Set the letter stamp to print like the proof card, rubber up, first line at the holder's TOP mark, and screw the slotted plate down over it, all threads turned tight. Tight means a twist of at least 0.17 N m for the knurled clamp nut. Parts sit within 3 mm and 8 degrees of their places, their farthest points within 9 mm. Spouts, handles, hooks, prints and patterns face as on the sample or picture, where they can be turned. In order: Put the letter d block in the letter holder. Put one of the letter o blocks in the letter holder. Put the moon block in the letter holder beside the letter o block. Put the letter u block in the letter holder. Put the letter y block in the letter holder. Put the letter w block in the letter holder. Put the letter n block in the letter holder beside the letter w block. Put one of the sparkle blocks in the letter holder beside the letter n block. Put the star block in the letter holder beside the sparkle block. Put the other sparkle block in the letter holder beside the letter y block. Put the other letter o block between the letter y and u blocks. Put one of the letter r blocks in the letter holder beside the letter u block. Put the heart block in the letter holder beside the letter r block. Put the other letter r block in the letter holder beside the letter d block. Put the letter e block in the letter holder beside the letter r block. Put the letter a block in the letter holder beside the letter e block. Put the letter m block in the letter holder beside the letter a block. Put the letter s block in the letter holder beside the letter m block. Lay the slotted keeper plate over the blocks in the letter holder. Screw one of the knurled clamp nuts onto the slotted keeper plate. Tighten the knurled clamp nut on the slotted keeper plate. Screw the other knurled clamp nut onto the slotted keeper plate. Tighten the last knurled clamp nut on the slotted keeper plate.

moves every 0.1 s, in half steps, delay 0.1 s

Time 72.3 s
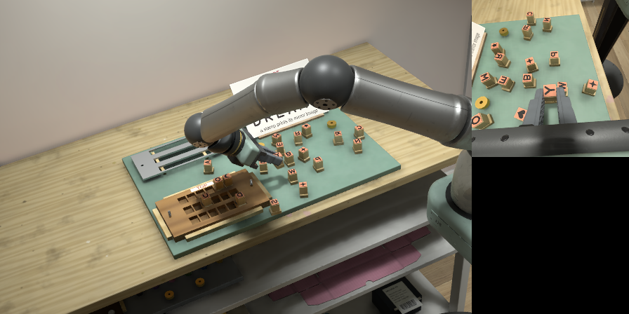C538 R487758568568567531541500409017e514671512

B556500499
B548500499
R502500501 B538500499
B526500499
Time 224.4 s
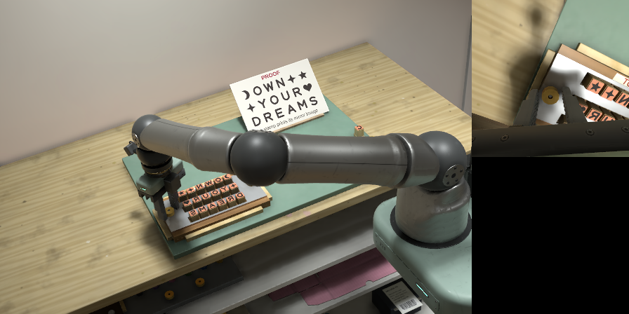C538 R431768542500600500558500582033e491683479

hold
R500500500500492500500
R500498500500454500500
R500498500500412500500
R500500500500394500500e506476516
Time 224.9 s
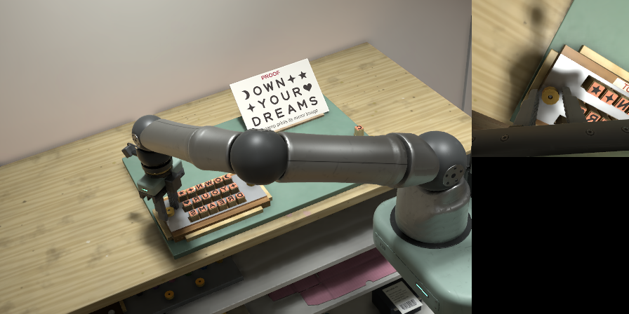C538 R431768542500600500536500593033e492680481

R499500502500392500500
R500500500500390500500
R500498500500390500500e507474519
R500500500500390500500
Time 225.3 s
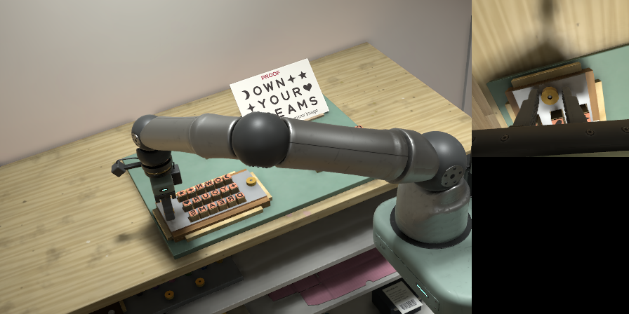C538 R431768542500600500455500589033e493675485

R500500500500390500500
R502498501500390500500
R500500500500392500500e508478524
R500500500500392500500
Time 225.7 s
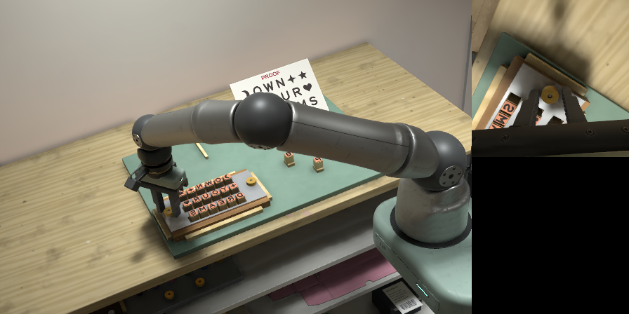C538 R431768542500600500401500516033e495669491

R500500500500390500500
R500500500500390500500
R500500500500390500500
R500500500500390500500e508484529
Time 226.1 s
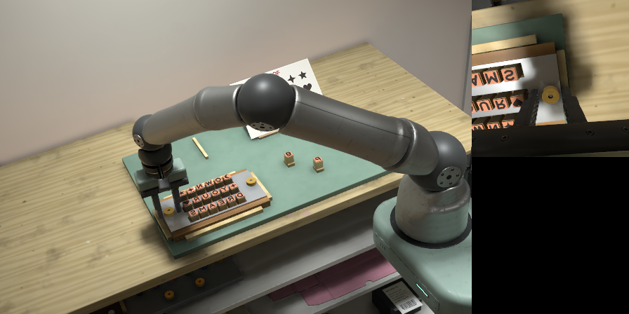C538 R431768542500600500416500446033e497664498

R500500500500392500500
R498500499500392500500
R500498500500390500500
R500500500500390500500
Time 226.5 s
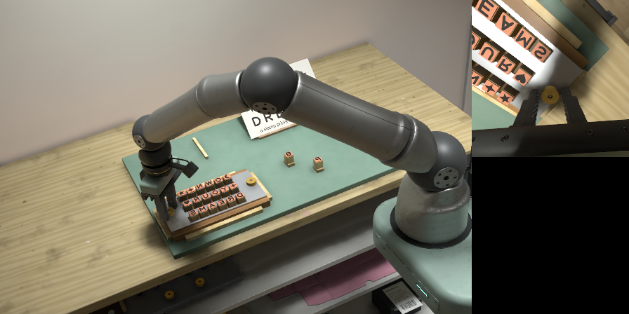C538 R431768542500600500494500400033e498660506

R502500501500392500500
R500500500500392500500e506492528
R500500500500390500500
R500500500500390500500
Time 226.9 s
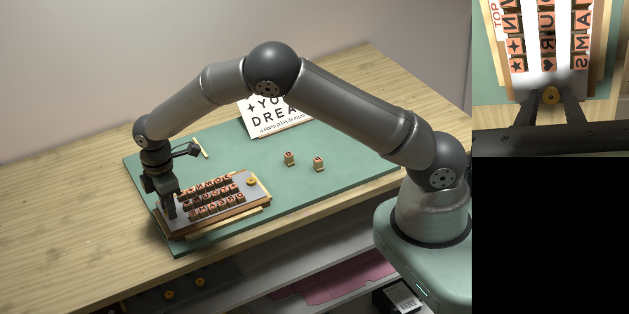C538 R431768542500600500562500422033e500658513

R502500501500392500500
R501500498500392500500
R500500500500390500500
R499500502500390500500
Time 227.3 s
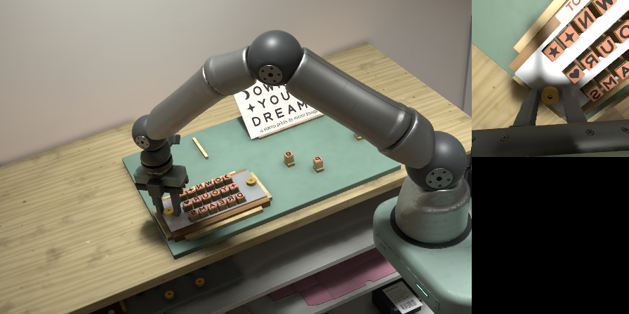C538 R431768542500600500600500494033e502657521

R500500500500392500500
R500500500500392500500e508498529
R500500500500398500500
R500500500500436500500
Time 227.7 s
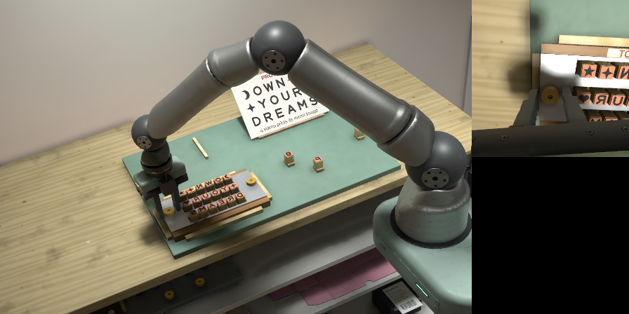C538 R431767542500600500572499570033e503657528

R500500500499478502492
hold
R500500500500502500492
hold
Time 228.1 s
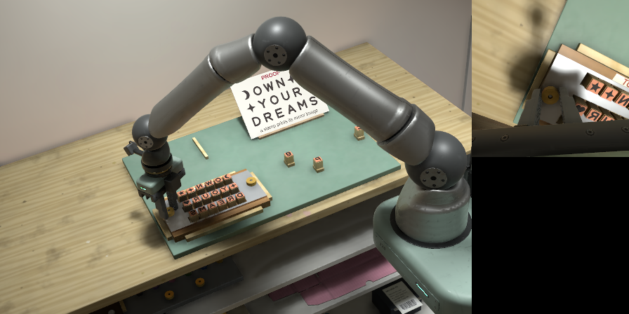C538 R431767542500600500557500582022e504656529

R500502500500508500500
R500502500500546500500
R500502500500588500492
R500502500500606500500
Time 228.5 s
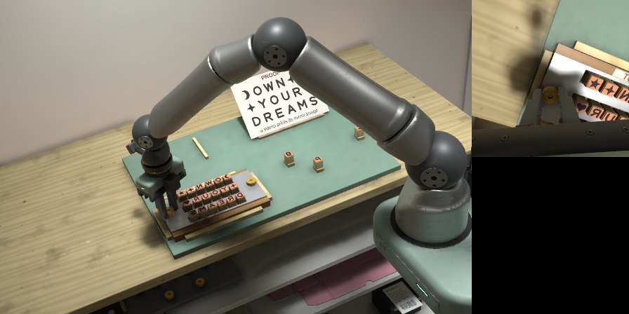C538 R431767542500600500576500565022e503656526

R500502500500610500500
R500502500500610500500e488506459
R500502500500610500500
R500502500500610500500
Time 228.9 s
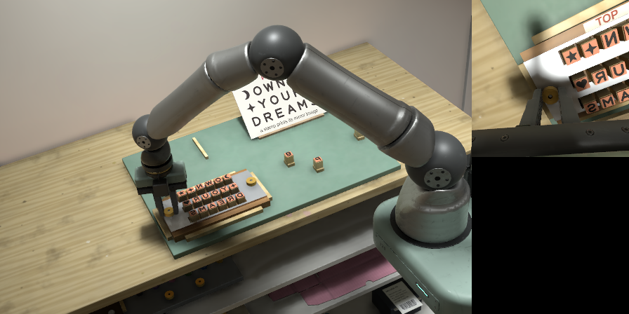C538 R431768542500600500599500488022e501657518

R500502500500608500500
R500502500500608500500
R500502500500610500500
R500502500500610500500
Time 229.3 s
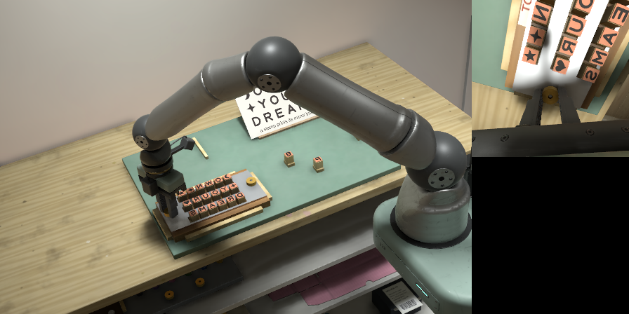C538 R431768542500600500557500418022e500659511

R500502500500610500500e487516461
R500502500500610500500
R500502500500610500500
R499502502500608500500
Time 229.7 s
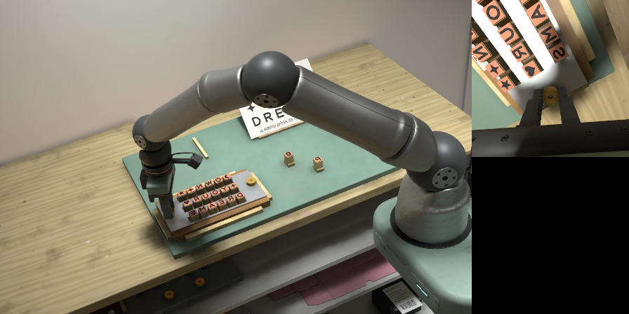C538 R431768542500600500467500406022e498662503

R499502502500608500500
R499502502500610500500e489522466
R499502502500610500500
R500502500500610500500
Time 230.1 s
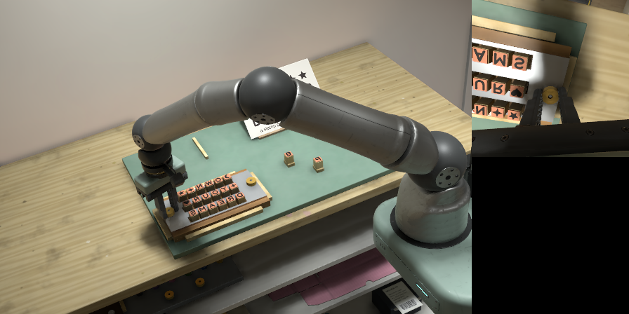C538 R431768542500600500408500461022e496666495

R500502500500610500500
R500502500500608500500e490528467
R500502500500608500500
R500502500500610500500
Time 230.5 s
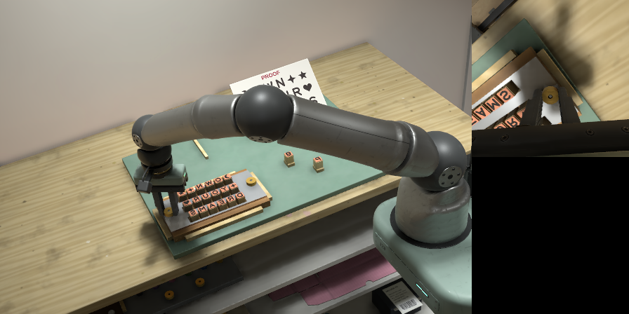C538 R431768542500600500405500533022e494671489

R500502500500610500500
R500502500500610500500
R502502501500610500500e491532473
R502502501500608500500
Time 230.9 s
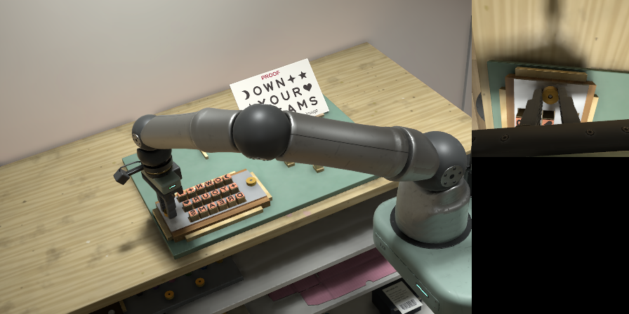C538 R431768542500600500461500592022e492677484

R500502500501608498500
R500502500501610498500
R500502500500602500500
R500502500500564500500
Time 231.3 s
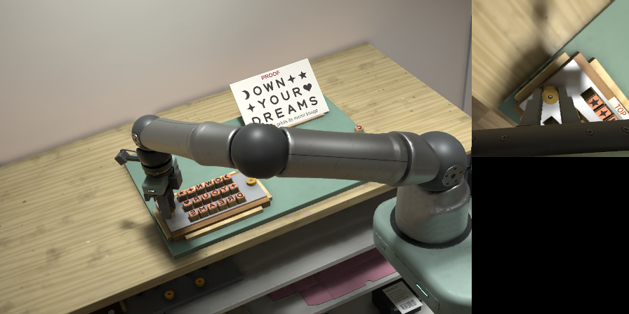C538 R431768542500600500542500591022e491682480

Re497512493
hold
R500502500500500500500
R500502500500500500511
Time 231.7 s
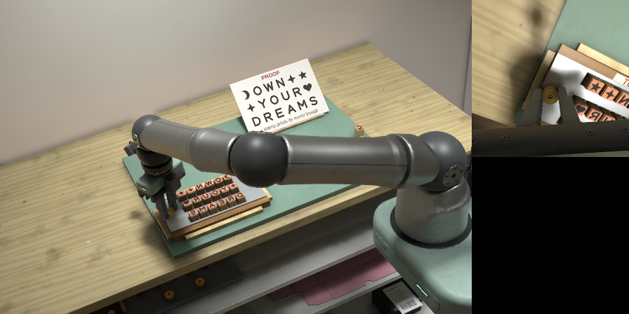C538 R431768542500600500558500582022e491684479

hold
R500500500500492500500
R500500500500454500500
R500500500500412500500
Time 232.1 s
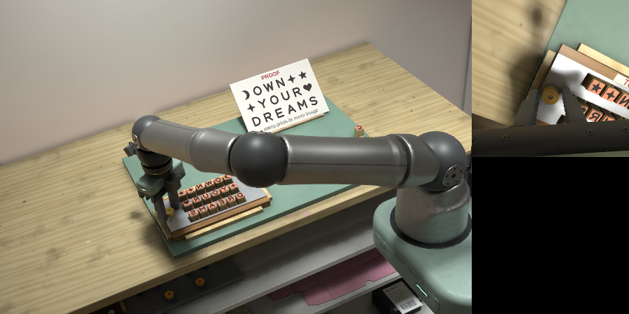C538 R431768542500600500552500586033e491683480

R500498500500394500500
R499498502500390500500e506476516
R499500502500390500500
R500500500500390500500
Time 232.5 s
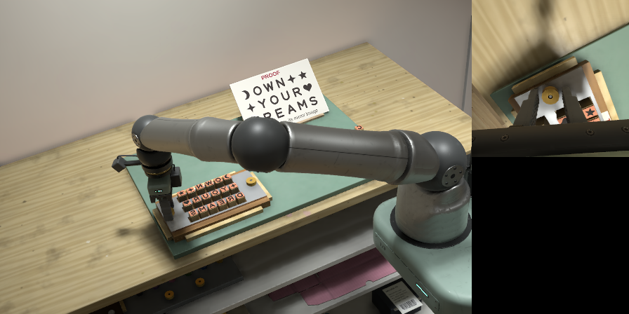C538 R431768542500600500475500597033e492677484

R502498501500392500500
R500500500500392500500e507476522
R500500500500390500500
R500500500500390500500
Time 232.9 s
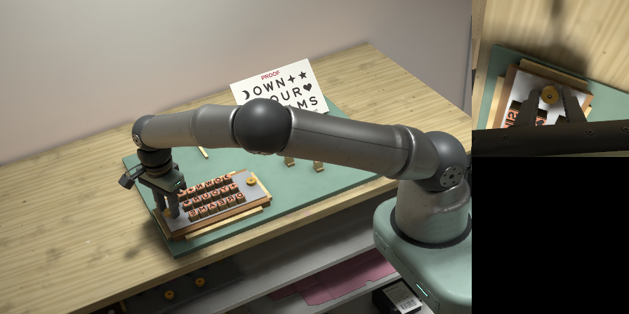C538 R431768542500600500411500546033e494671489

R502500501500390500500e507478526
R500500500500390500500
R500500500500392500500
R500498500500392500500
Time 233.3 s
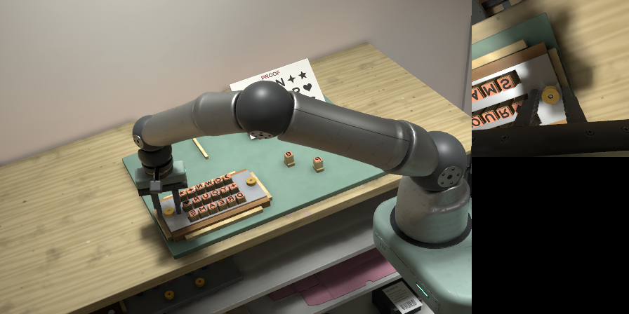C538 R431768542500600500406500465033e496666496

R500500500500390500500
R500500500500390500500
R500500500500392500500e506488528
R501500498501392498500
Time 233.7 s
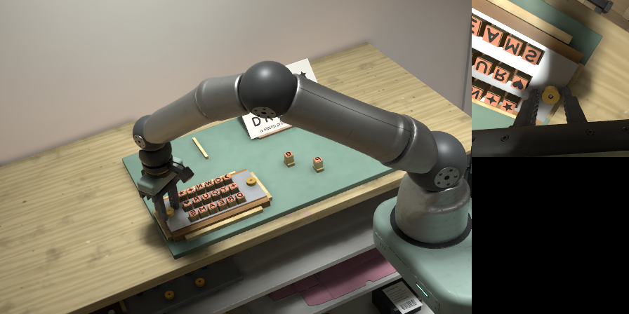C538 R431768542500600500473500404033e498662503

R498500499501390498500
R499498502500390500500
R502500501500390500500
R501500498500392500500
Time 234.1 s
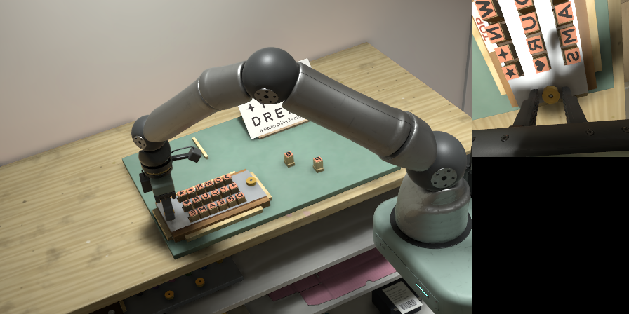C538 R431768542500600500545500411033e500659511

R500500500500392500500
R500500500500390500500e506494530
R500500500500390500500
R500500500500390500500
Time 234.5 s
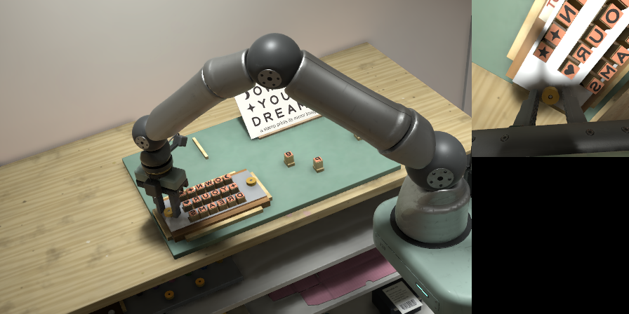C538 R431768542500600500597500474033e501657518

R499500502500392500500
R500500500500392500500
R500500500500390500500
R500500500500398500500
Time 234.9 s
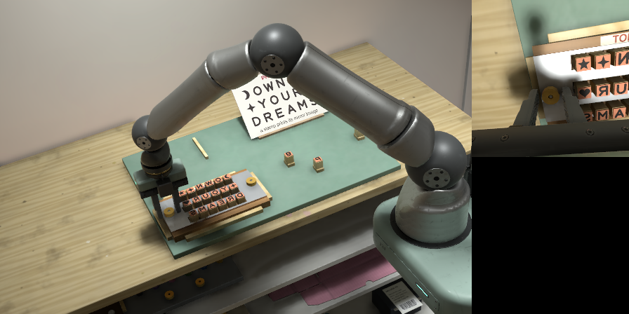C538 R431768542500600500584500554033e503657527

R500500500500438500500e503502514
R500500500500480500492
hold
R500500500498500499492
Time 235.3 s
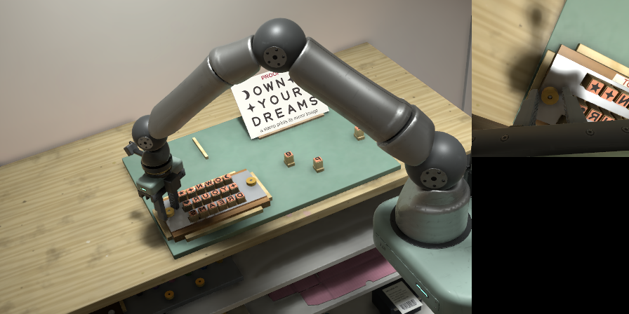C538 R431768542500600500557500582025e504657528

hold
R500502500500508500500
R500502500500548500500
R500502500500588500492
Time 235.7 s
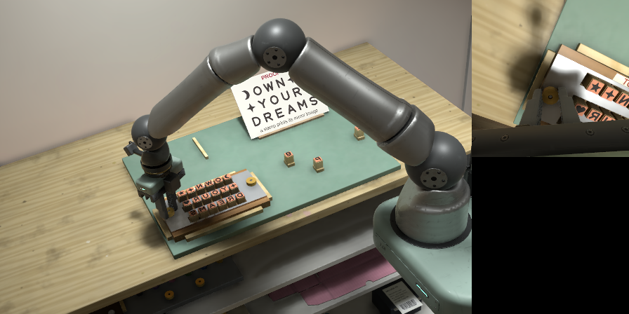C538 R431768542500600500563500578022e503657527

R500502500500606500500
R500502500500610500500
R500502500500610500500
R500502500500610500500e488504459
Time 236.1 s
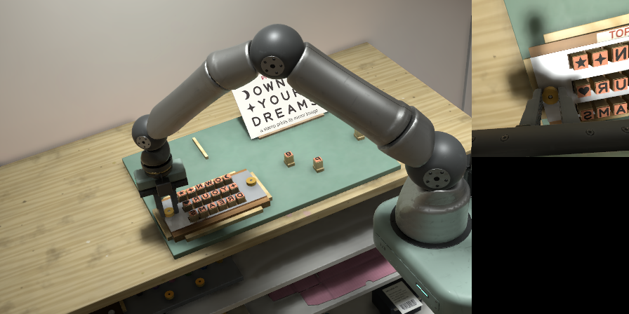C538 R431768542500600500600500509022e502657520

R500502500500610500500
R500502500500608500500
R498502499501608498500
R498502499501610498500
